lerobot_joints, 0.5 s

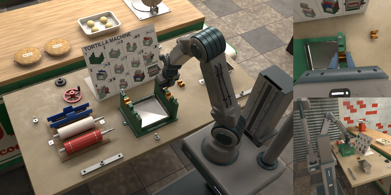R joints 61 21 -31 130 28 22 -21, 73 -416 946, 0 -21 -98, -100 6 -1, 23. Torso joints 545. Base. Camera 745 395 2103, -37 -53 -76, -84 54 4
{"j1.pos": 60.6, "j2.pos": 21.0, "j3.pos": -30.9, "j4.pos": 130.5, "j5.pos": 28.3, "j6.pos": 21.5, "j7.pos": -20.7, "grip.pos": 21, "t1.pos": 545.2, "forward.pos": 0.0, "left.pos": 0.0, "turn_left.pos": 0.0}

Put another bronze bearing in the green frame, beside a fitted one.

{"j1.pos": 61.2, "j2.pos": 21.4, "j3.pos": -30.2, "j4.pos": 130.5, "j5.pos": 28.9, "j6.pos": 21.0, "j7.pos": -21.2, "grip.pos": 32, "t1.pos": 545.1, "forward.pos": 0.0, "left.pos": 0.0, "turn_left.pos": 0.0}
